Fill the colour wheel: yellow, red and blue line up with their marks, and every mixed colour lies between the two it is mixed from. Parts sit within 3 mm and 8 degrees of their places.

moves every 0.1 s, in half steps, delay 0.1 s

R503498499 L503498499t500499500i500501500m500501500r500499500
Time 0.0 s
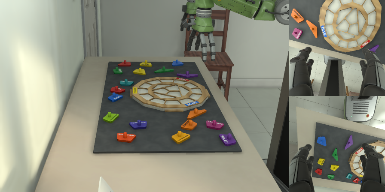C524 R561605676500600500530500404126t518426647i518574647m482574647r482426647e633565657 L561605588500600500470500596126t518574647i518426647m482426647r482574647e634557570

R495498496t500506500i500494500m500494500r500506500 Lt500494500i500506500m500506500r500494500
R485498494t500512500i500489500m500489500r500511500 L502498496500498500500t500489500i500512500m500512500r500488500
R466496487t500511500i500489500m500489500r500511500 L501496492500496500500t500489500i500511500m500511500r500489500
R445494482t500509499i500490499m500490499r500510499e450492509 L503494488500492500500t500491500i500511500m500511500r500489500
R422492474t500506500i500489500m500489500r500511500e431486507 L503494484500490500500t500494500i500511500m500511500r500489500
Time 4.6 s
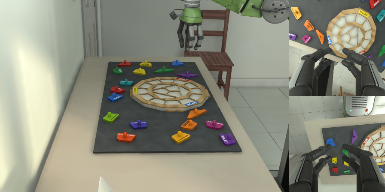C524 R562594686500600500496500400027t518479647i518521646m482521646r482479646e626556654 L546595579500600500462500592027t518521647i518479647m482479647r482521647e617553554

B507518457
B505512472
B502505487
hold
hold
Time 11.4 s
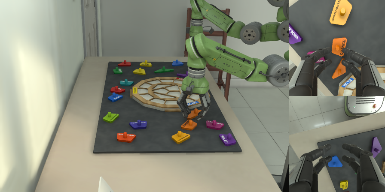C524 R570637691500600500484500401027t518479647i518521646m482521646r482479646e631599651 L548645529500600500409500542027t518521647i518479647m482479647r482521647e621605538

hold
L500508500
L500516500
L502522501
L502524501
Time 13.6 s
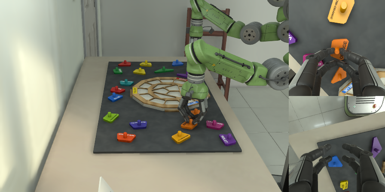C524 R570637691500600500484500401027t518479647i518521646m482521646r482479646e631599651 L548649529500600500409500542006t518511645i518489645m482495643r482505643e622608538

R498500499500496500500 L491458516502502501500
R494502499500492500500 L480454531500506500500
R488502501500490500500 L468458543500508500500t500478489i500532481m500525485r500475485
R484502502500486500500 L458464560500508500500
R482504501500484500500 L450472574500510500500t500479489i500531482m500524486r500476486
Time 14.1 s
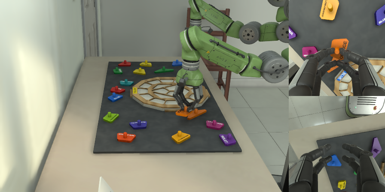C524 R568637692500600500491500400027t518479647i518521646m482521646r482479646e630599652 L543639536500600500411500546007t518511645i518489645m482495643r482505643e617602539

R479504502500484500500 L445482585502510501500
R479500504499484502500 L447490590502510501500t500480490i500530484m500523487r500477487e441486529
R479500504499484502500 L451496592501512503500i500529484m500522487r500478487e449478532
R479498504502484501500 L455498592501512503500t500481490i500528484e452478535
R477498503502484501500 L460500591501510503500t500482491i500528485m500521488r500479488e453484538
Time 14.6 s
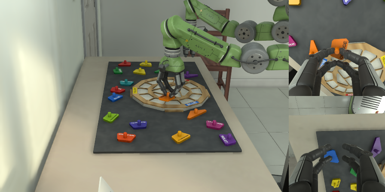C524 R562638692500600500506500400027t518479647i518521646m482521646r482479646e625598654 L528636560501600499416501555007t518511645i518489646m482495643r482505643e602596545

R477498503499484502500 L465500589501510503500i500527485m500520488r500480488
R477498503499484502500 L469498589502510501500
R479498504500484500500 L474498589502512501500m500520489r500480489
R477498503500484500500 L479498587501512503500
R478498501502484501500 L484500587501510503500
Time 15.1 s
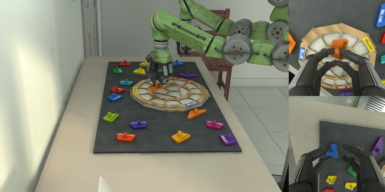C524 R555638694501600500521500402027t518479647i518521646m482521646r482479646e620597656 L519636584501600499422501563007t518511646i518489646m482495643r482505643e590591557

R479498502502484501500 L491500586504510502500i500526486m500519489r500481489
R479498502500484500500 L494500583504510502500
R478496501499484502500 L499500582502512501500
R478498501499484502500 L503500582502512501500
R479498502502484501500 L508500576501510503500
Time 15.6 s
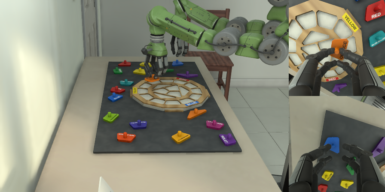C524 R549638695500600500535500406027t518479647i518521646m482521646r482479646e615595658 L517636607501600499429501570007t518511645i518489646m482495643r482505643e583588569

R482498501502484501500 L512502567501510503500
R487500501499486502500 L513510554502510501500
R491508500500488500500 L513518541502508501500
R494518499500490500500 L510524526502506501500
R496526498 L507526514
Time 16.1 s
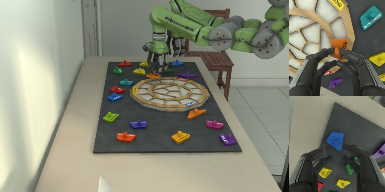C524 R544640695500600500547500412027t518479647i518521646m482521646r482479646e611594660 L519639623500600499435501576007t518511645i518489646m482495643r482505643e582586578

R499522497 L505524504
R501516498502500501500 L503518499
Lt500483492
R503500499
hold
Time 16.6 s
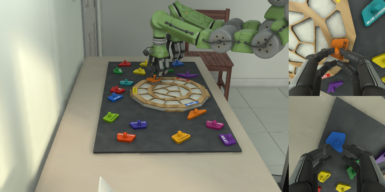C524 R544645695500600500549500413027t518479647i518521646m482521646r482479646e611597659 L520644625500600500436500577007t518512646i518489646m482495643r482505643e582588579

hold
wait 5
R503506497 L503504497500498500500
R505514498 L503510497500494500500
R505522498 L503516497
R503522499 L503516499
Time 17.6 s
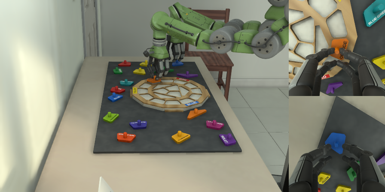C524 R544647696500600500549500413027t518479647i518521646m482521646r482479646e611598659 L520646625500600500434500575007t518512646i518489646m482495643r482505643e582589579

R501514498 L503510499
L502504496
hold
hold
Rt500503500i500498500m500498500r500502500 Lt500487494i500519491m500514493r500486493
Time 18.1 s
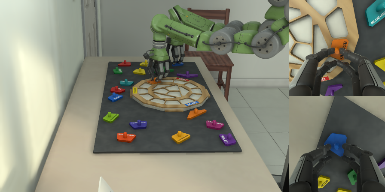C524 R544650696500600500549500413027t518479647i518521646m482521646r482479646e612600659 L520648625500600500434500575007t518512646i518489646m482495643r482505643e583590579

R503500499t500509500i500492500m500492500r500508500 Lt500496498i500507497m500505498r500495498
Rt500503499i500497499m500497499r500503499 L502496496t500501500i500499500m500499500r500501500
R501498498t500511495i500484494m500484494r500516494 Lt500501500i500499500m500499500r500501500
Rt500504500i500497500m500497500r500503500 Lt500501500i500499500m500499500r500501500
Rt500499502i500502502m500499502r500501502 Lt500502500i500498500m500498500r500502500
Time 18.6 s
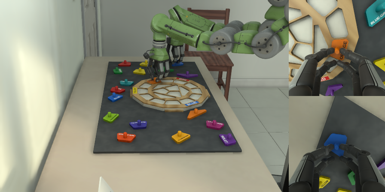C524 R544650696500600500549500413010t518487645i518513644m482511644r482489644e612600659 L520647625500600500434500575011t518514646i518487646m482493644r482507644e583590579

Rt500495502i500505502m500501503r500499503 L503490499t500506500i500494500m500493500r500507500
Rt500505498i500492498m500494498r500506498 L503478499t500507500i500493500m500489501r500511501
R503492499t500518492i500476489m500478489r500522489 L503470499t500505500m500490502r500510502
R502482496t500527486i500464479m500468479r500532479 L502466496m500493502r500507502
R500468489500496500500t500525486i500465478m500472481r500528481 L500466489500494500500i500498500m500496501r500504501
